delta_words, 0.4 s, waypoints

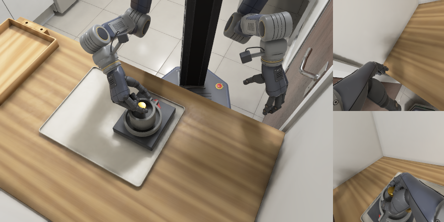R -60 712 444, 73 68 -9, -13 0 -99, 20, tips 16 24 124, 16 75 126, 7 43 75, -10 40 66, -22 39 59. L 292 722 472, -18 97 16, -51 -23 83, 96, tips 15 11 123, 21 -104 125, 4 -104 126, -13 -105 122, -28 -103 103. Base. Camera 834, 1 87 50, 100 -1 0

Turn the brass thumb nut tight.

R left 16 down 1 near 34 ccw 7 close 3t500500500i499494500m500501500r500500500l500500500 L left 5 up 2 away 2 tipaway 0t500499501i500500500m500500500r500500500l500500500 B500500498
